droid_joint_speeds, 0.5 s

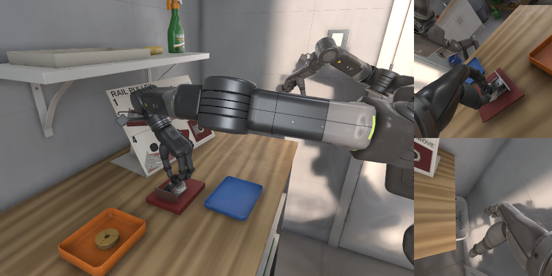R joints 98 28 -65 101 -123 100 -118, 566 -85 184, 0 0 -100, 100 0 0, 96, tips 15 -12 123, 21 106 124, 4 106 125, -13 107 122, -28 104 102. L joints 120 59 -125 57 120 -115 -161, 435 521 66, 1 -1 -100, 91 41 0, 24, tips 17 -27 124, 24 -66 125, 6 -66 125, -10 -43 56, -22 -42 51. Torso joints 169. Base. Camera -93 742 419, 79 -48 -39, -52 -86 0

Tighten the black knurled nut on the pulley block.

[0.00, 0.00, 0.00, 0.00, 0.00, 0.00, 0.00, 0.00, 0.000, 0.000, 0.000, 0.000, 0.000, 0.000, 0.000, 0.000, 0.000, 0.000, 0.000, 0.000, 0.000, 0.000, 0.000, 0.01, -0.01, -0.02, 0.01, -0.01, 0.00, -0.05, 0.90, -0.001, 0.003, 0.001, 0.002, -0.003, -0.001, 0.000, 0.000, 0.000, 0.000, 0.000, 0.000, 0.000, 0.000, 0.000, 0.000, 0.000, 0.000, 0.000]
